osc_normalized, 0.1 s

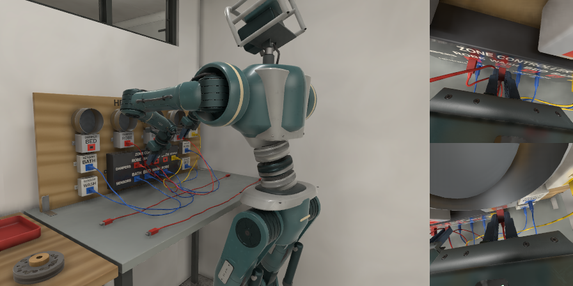R 650 -138 1035, 56 11 -82, 19 -98 0, 14. L 608 86 930, 56 10 -82, 18 -98 0, 14. Base. Camera -494 761 1188, 70 -70 -13, -71 -71 2

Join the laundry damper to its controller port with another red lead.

[0.008, -0.004, -0.001, 0.006, -0.010, 0.022, 1.00, 0.014, -0.001, 0.000, 0.004, -0.005, 0.012, 1.00, 0.000, 0.000, 0.000]
